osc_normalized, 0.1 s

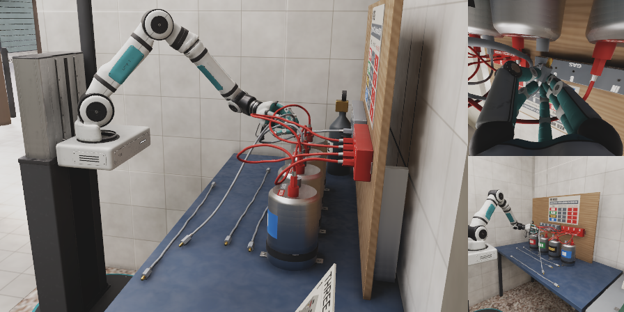R 727 161 277, 88 -43 -21, 43 53 73, 10, tips 0 -26 145, 10 -1 151, 0 2 148, -9 6 147, -20 -9 146. Base. Camera 868 -1380 635, -21 93 -29, 97 23 0

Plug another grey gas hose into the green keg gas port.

[0.073, -0.042, 0.008, -0.118, -0.021, 0.027, 0.65, 0.000, 0.000, 0.000, 0.000, 0.000, 0.000, 0.000, 0.000, 0.000, 0.000, 0.000, 0.000, 0.000, 0.000, 0.000, 0.000, 0.000, 0.000]
